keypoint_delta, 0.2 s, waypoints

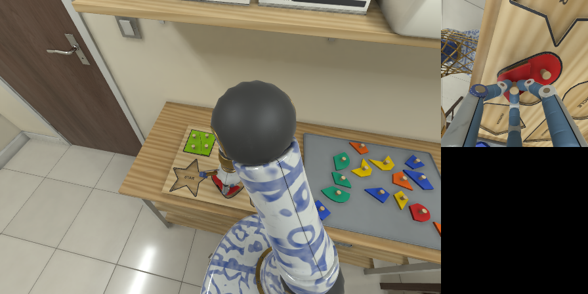R 31 709 317, 0 100 -1, 34 1 94, 8, tips 0 -13 146, 10 7 146, -9 5 146. Base. Camera 1526, 0 82 57, 100 0 0

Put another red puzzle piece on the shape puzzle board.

R502511500504501507497501492t500508496i490493494m509496495 B500500500
